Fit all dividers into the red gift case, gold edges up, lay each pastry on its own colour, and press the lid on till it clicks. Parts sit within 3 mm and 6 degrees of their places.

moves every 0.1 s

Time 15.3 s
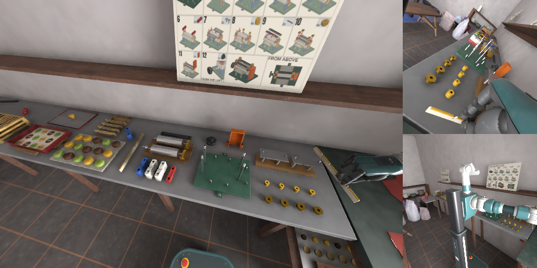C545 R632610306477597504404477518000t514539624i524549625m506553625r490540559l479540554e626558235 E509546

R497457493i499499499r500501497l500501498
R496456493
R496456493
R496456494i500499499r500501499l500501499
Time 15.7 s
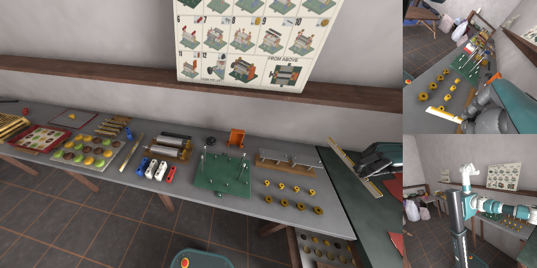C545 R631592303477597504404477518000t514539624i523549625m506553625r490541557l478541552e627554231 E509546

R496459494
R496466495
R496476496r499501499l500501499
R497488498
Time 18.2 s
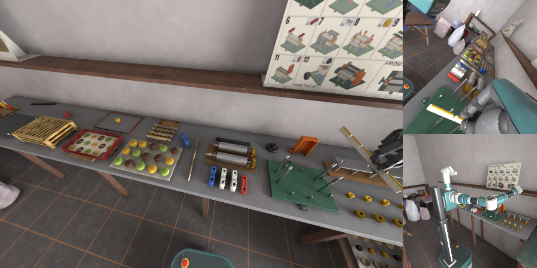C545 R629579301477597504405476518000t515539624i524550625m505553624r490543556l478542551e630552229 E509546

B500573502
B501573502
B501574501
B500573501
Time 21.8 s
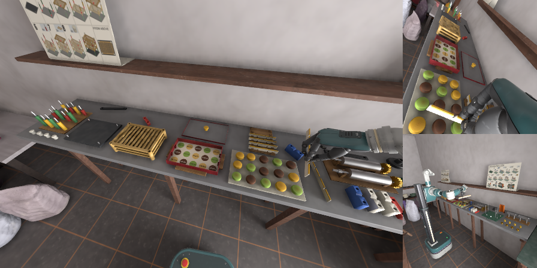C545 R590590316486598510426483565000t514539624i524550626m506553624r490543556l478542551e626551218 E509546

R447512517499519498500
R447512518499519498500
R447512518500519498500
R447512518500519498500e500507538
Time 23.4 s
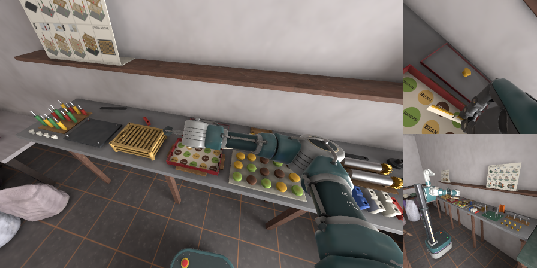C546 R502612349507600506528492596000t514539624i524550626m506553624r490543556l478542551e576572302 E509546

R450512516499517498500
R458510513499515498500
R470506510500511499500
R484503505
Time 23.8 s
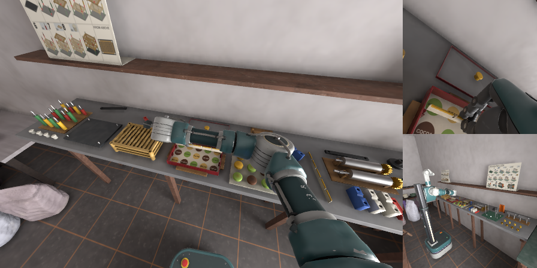C546 R487616355511599502546493588000t514539624i524550626m506553624r490543556l478542551e552575308 E509546

R495501501501501500500
Rt504513495
hold
hold
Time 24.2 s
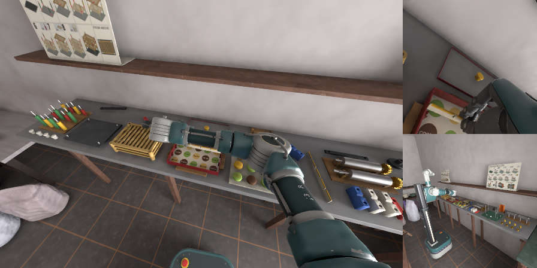C546 R487616355511599503546492588000t515539624i524551626m506553624r490543556l478542551e549575308 E509546

hold
R501500499
hold
hold
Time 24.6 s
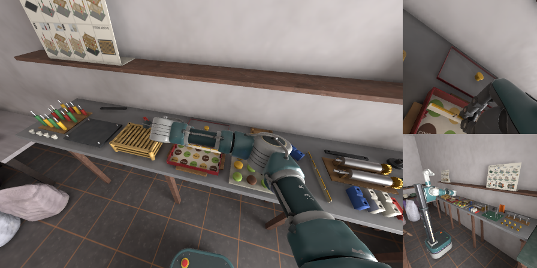C546 R487617355510599503546492588000t515539624i524551626m506553624r490543556l478542551e550575308 E509546

hold
R501499499501497502500
R503500498502494504500
R503500497502494505500t502512496i499498499e518500498
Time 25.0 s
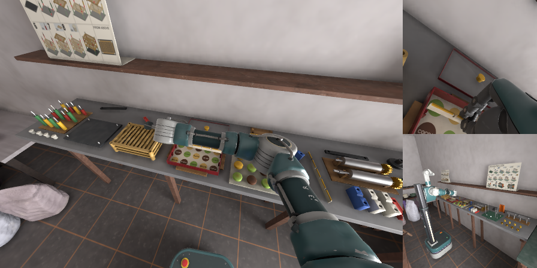C546 R488617355506600505542492591000t515540624i524551626m506553624r490543556l478542551e553576308 E509546

R502500497502495504500
R501500499501497502500
hold
hold
R499499499
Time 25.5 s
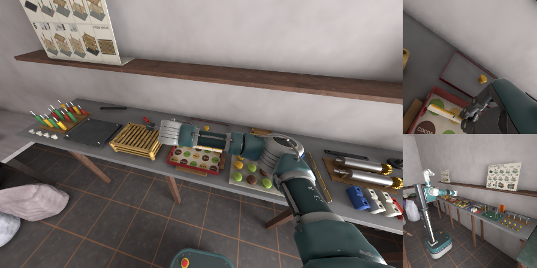C546 R488617355503600507539493592000t515539624i523550626m506553624r490543556l478542551e557575307 E509546

hold
hold
R499500499501500501500
R498501499
R499503499
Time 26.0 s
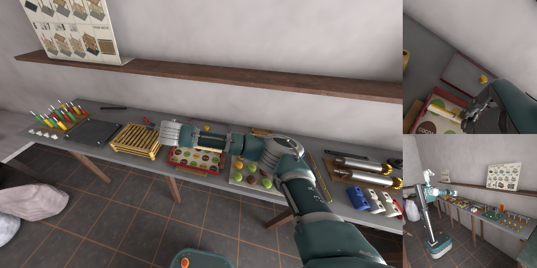C546 R488617355502600508539492592000t515539624i523550626m506553624r490543556l478542551e557576307 E509546

R499504499
R499503499
R499502499
R498501499
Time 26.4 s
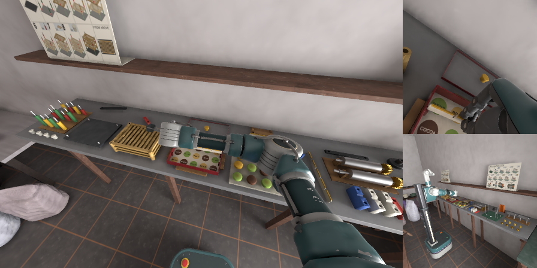C546 R488618355502600507539492592000t515539624i523550626m506553624r490543556l478542551e557577307 E509546

hold
R498501499501500501500
R499501499501500502500
R500502499501500502500
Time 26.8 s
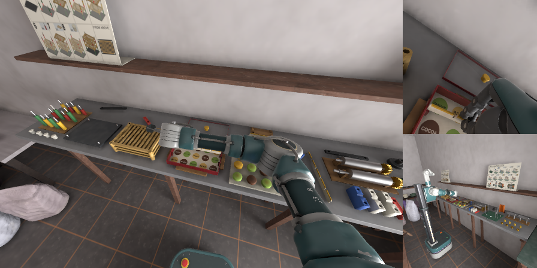C546 R487619355501600508539492592000t515539624i523550626m506553624r490543556l478542551e557577307 E509546

R501503499501500502500
R501507499
R500510499
R499511499
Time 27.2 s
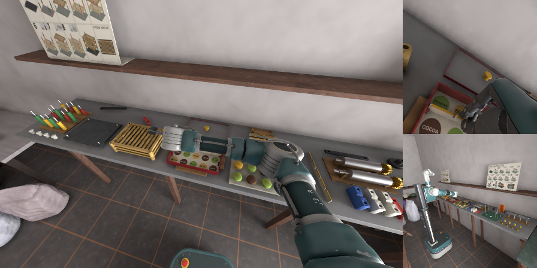C546 R488622355499600509539492592000t515539624i523550626m506553624r490543556l478542551e558579306 E509546

R499509499
R499506499
hold
hold
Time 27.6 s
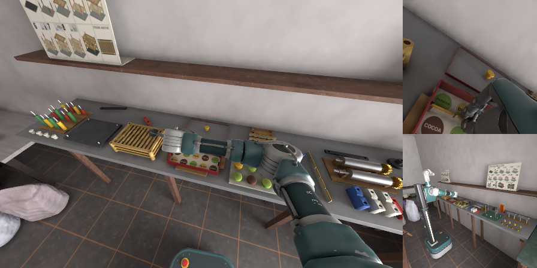C546 R487624355499600509539492592000t515539624i523550626m506553624r490543556l478542551e558581305 E509546

Rt502509497i500501500m500497499
Rt501503499i500499500m500499500
Rt500499500i500501500m500501500
Rt500499500m500501500
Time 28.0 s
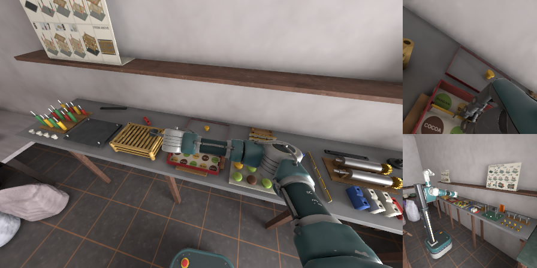C546 R487624355499600509539492592000t514538624i523551626m506554624r490543556l478542551e558581305 E509546

Rt500498500i500502501m500502500
Rt500498500i501507502m500503500
Rt501495499i501510501m500506500r500499501l500499501
Rt501496500i500511501r500497503l500500503
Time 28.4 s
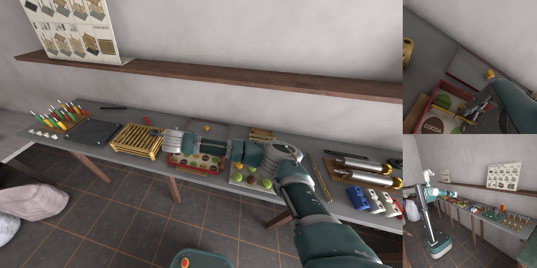C546 R487625355499600509539492592008t515534624i524556627m506558624r490542556l478542551e558581305 E509546

Rt501498500i500505498m500503501r500498506l500499504
Rm500501501r500499506l501498506
Ri500503498r500500503l501498503
Ri500502499r500500502l500499502
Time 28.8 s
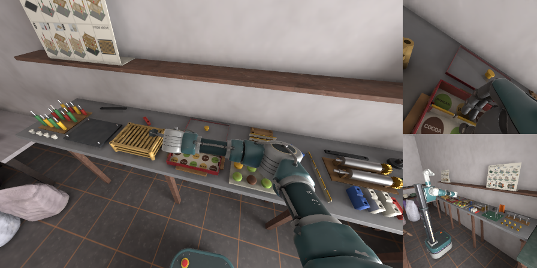C546 R487624355499600509539492592013t515533624i524561626m506560625r490540562l478540557e558581305 E509546

R500497499r500500502l500500502
R501486499
R504476498500499500500r500500502e507486503
R519478495499493500500r500500502
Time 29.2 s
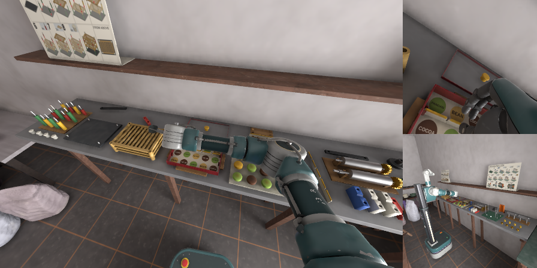C546 R489618354499600509537492593013t515533624i523561625m506560625r490540565l478540559e560578306 E509546

R536485492499488499500
R547494489499484499500l501499501
R551498488499482499500e564491474
R551500488498481499500e564490467
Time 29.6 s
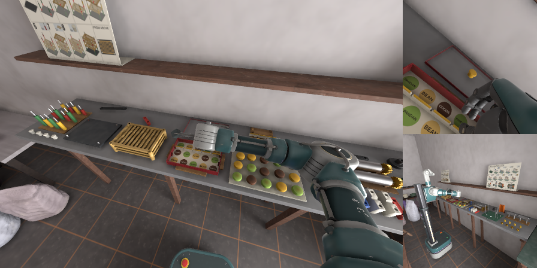C546 R510615349499600507513493599013t515533624i523561625m506560625r490540566l479539560e583574298 E509546

R550500488498481499500e559488462
R550501487498481499500
R550501487499481498500
R550501488499481498500
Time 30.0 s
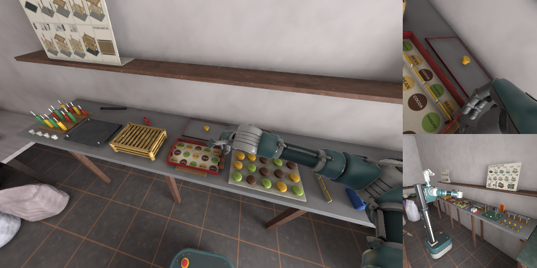C546 R532616344499600505484495599013t515533624i523561625m506560625r490540566l479539560e607569280 E509546

R551501488498481499500
R551500488498481499500
R550500488499481499500
R550500488499481499500
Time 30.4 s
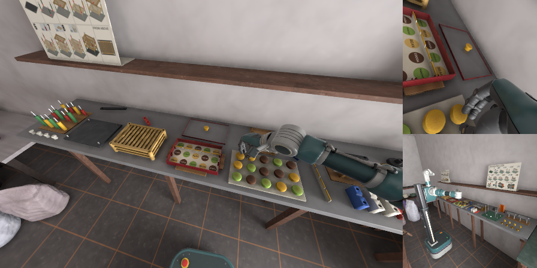C546 R554616339499600503457497590013t515533624i523561625m506560625r490540566l479539560e620563259 E509546

R551500488498481498500
R550500488498481498500
R550500488499481499500
R550501488499480499500
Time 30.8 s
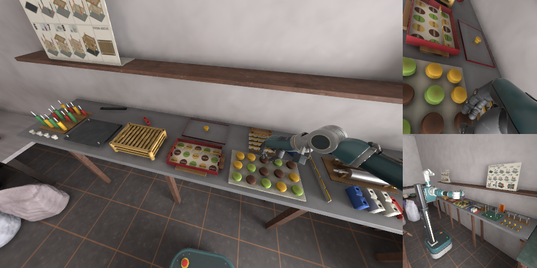C546 R577616334501600501434500575013t515533624i523561625m506560625r490540566l479539560e625559244 E509546

R550501487498480499500
R549500487498480499500e502496491
R549500488499481498500e501496496
R549500488499481498500
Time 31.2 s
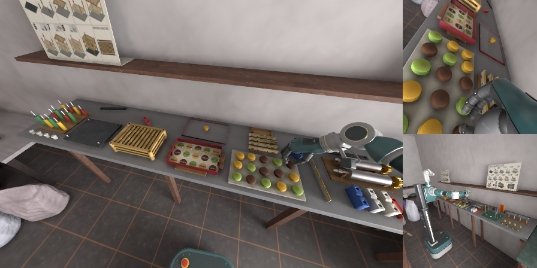C546 R599616329503600500415503553013t515533624i523561625m506560625r490540566l479539560e626558239 E509546

R550500487498480499500
R550500488498480499500
R548502488498481498500
R539506490499484498500
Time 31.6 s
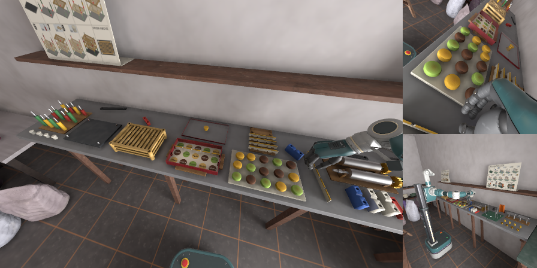C546 R620617323504600499404505528013t515533624i523561625m506560625r490540566l479539560e625559242 E509546

R529509492499487499500
R515507495499492499500
hold
hold
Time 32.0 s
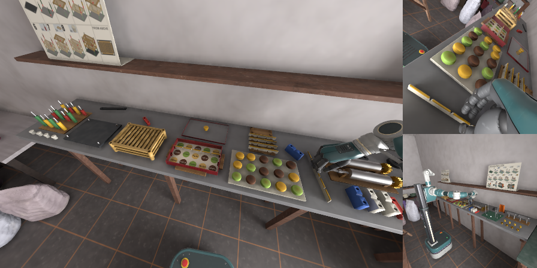C546 R626620322505600499402505518013t515533624i523561625m506560625r490540566l479539560e624560245 E509546

hold
hold
hold
R497506500500500499500
R496511500
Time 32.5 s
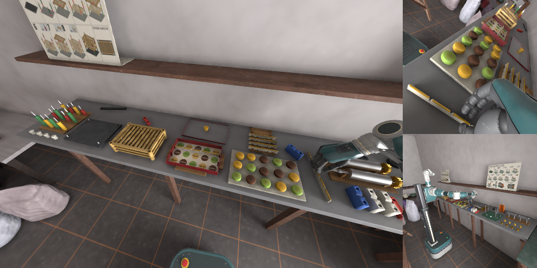C546 R626621322506600499402506518013t515533624i523561625m506560625r490540566l479539560e624561245 E509546

R496513499
R498511498
R499506499
R499501499
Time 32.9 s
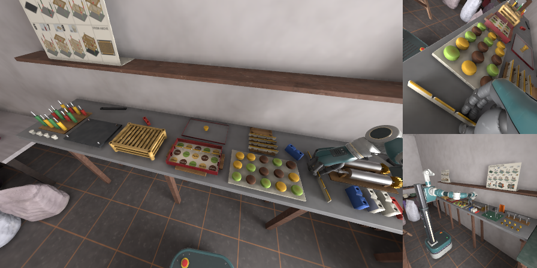C546 R625625322506600499402506518013t515533624i523561625m506560625r490540566l479539560e624562246 E509546

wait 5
R498499499
hold
hold
hold
Rt500504500i500496500m500495500
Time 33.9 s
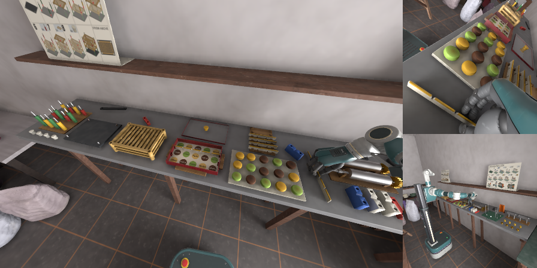C546 R625625322506600499402506518013t515533624i523561625m506560625r490540566l479539560e624562246 E509546

hold
Rt500504500i500495500
Rt500504500i500495500m500495500
Rt500504500i500495500m500495500
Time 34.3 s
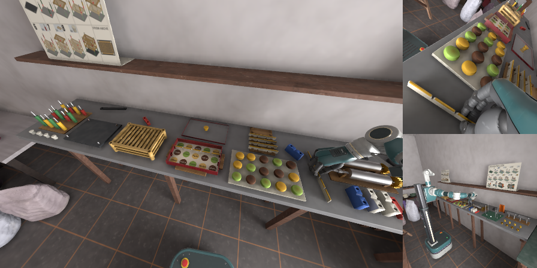C546 R625625322506600499402506518003t515537624i523556625m506555625r490540566l479539560e624562246 E509546

Rt500504500i500495500
R499492499t500501499i500499499m500499499
R498480499t500506498i499498499m500498498r500500499l500500499e501492499
R494470500t501510496i499497498m500496497r500500497l500500497e502488499
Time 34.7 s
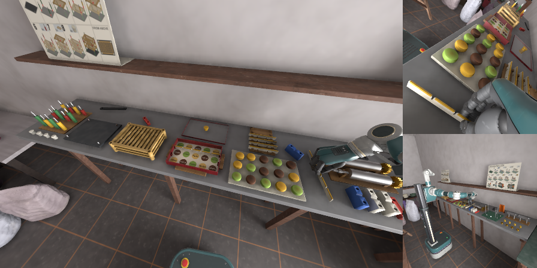C546 R625622322506600499402506518000t515538624i524553625m506553625r490540566l479539560e624560245 E509546

R488466501t501511496i499496498l501500497
R476471503501505500500i499495498m500495498r500500497
R462481505502513500500r500500497l501501497
R452491505502517500500
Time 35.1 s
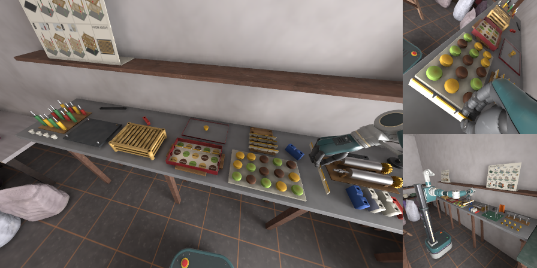C546 R615610323506600499404506527000t516540624i523553625m507553625r490540562l479539556e626556241 E509546

R449497505502518501500r500500497
R448501506502518501500r500501497l500500498
R449502506503519501500
R448502506503519501500r500501497l500500498
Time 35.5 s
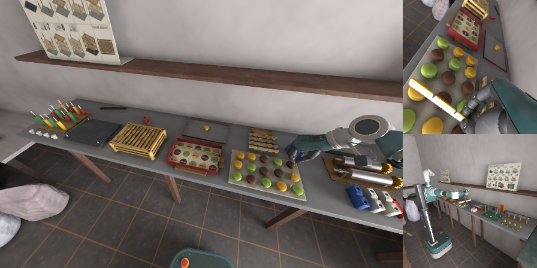C546 R593609326505600501415504552000t516540624i523553625m507552625r490541559l479540553e626556237 E509546

R448502505503519501500
R448501505502519501500e499500508
R448501506502518501500r500501499l500501499e498500515
R448501506503518501500e496502521
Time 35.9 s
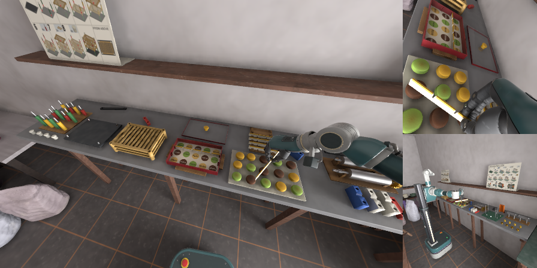C545 R571611330505600502432501574000t516540624i523553625m507552625r490541557l479540552e626557241 E509546

R448502506503519501500e494505527
R449501506503519501500r499501499l500501499
R449501506502519501500
R448501506502520501500
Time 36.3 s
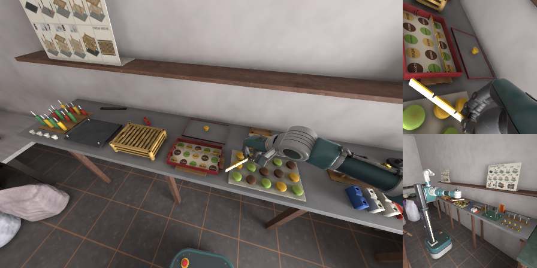C546 R549612332504600504455498589000t516540624i523553625m507552625r490542556l478542551e622561256 E509546

R448501506503520501500
R448501506503519501500
R448502506503519501500e459515554
R448502506502519501500e453512553
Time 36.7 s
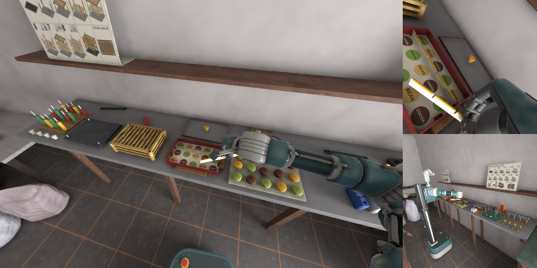C546 R527613335504600507482494598000t516540624i523553625m507552625r490542556l478542551e608568279 E509546

R449501506502518501500
R449501506503518500500
R448502505503519500500
R453505504502517501500e440511529
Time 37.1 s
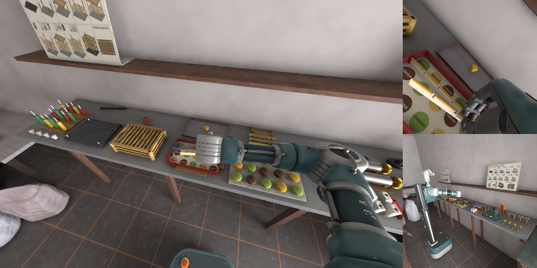C546 R506614339506599509510491599000t516540624i523553625m507552625r490542556l478542551e582574299 E509546

R463510503502514501500
R477510502501510500500
R490505500
hold
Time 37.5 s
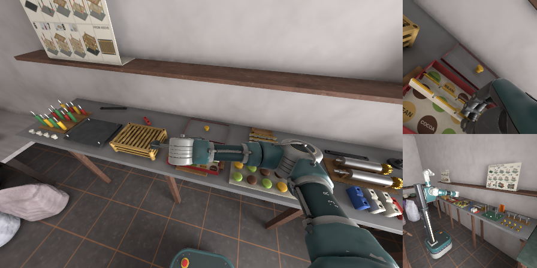C546 R495617340506599509525490596000t516540624i523553625m507552625r490542556l478542551e569577304 E509546

hold
hold
hold
R499500500
hold
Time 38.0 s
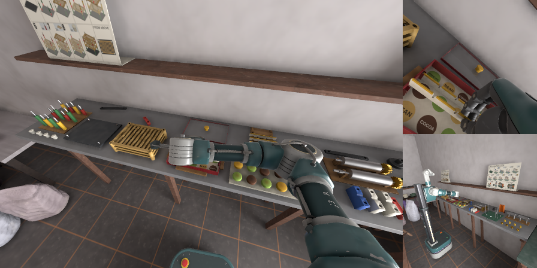C546 R495617340506599509525490596000t516540624i523553625m507552625r490542556l478542551e568577304 E509546

hold
R499500499
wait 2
R500500499499498501500
R501500499499495501500t501509497m499494497r500501500
R501501500499496501500
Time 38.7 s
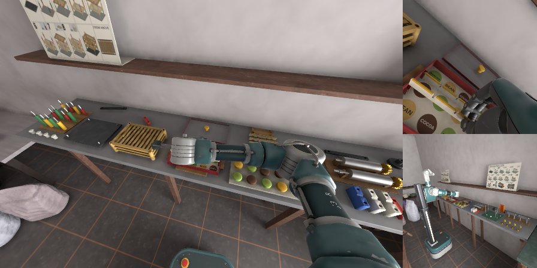C546 R496618340505600508521491597000t516540624i523553625m507552625r490542556l478542551e570577303 E509546

R500503500
R498504499
R498503499
R498501499
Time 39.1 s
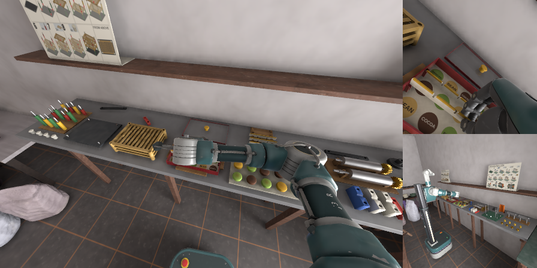C546 R496619340504600508520492598000t516540624i523553625m506552625r490543556l478542551e571578303 E509546

R498500500
R498501500500500501500
R499502499501500502500
R500502499501500502500
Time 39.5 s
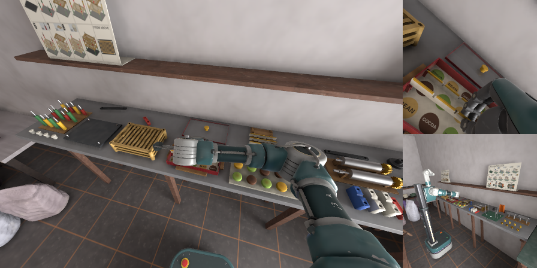C546 R495620340503600508520492598000t516540624i523553625m506552625r490543556l478542551e571579302 E509546

R500504499501500502500
R500507499
R500510498
R500511499
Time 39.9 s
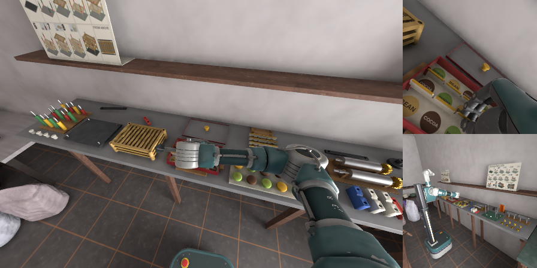C546 R496622340501600509521491597000t516540624i523553625m506552625r490543556l478542551e572581301 E509546

R499510499
R499506499
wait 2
Rt501505499i500498500m500497499
Rt500499500i500499500m500499500
Ri500501500m500501500
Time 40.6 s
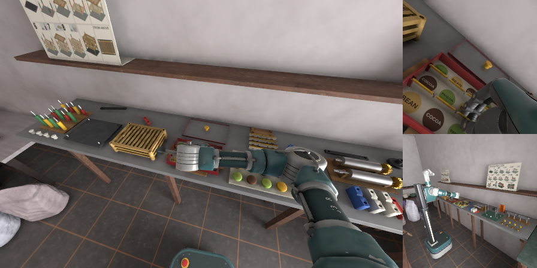C546 R496625340501600509521491597000t516539624i524553626m507552625r490543556l478542551e572582301 E509546

Rt500498500i500502500m500502500
Rt500498500i500503500m500503500
Rt500497500i500503500m500503500
Rt500496500i500505500m500506500r500498503l500499503
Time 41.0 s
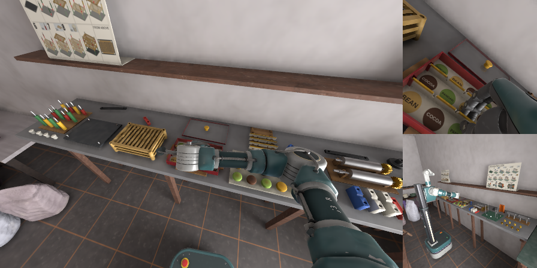C546 R496625340501600509521491597004t515537624i524556625m507555625r490543556l478542551e572582301 E509546

Rr500497504
Rm500504500r500498506l501498506
Rt500499500i500502500r500499503l501499504
R499493500i500501500r500500502l500500503
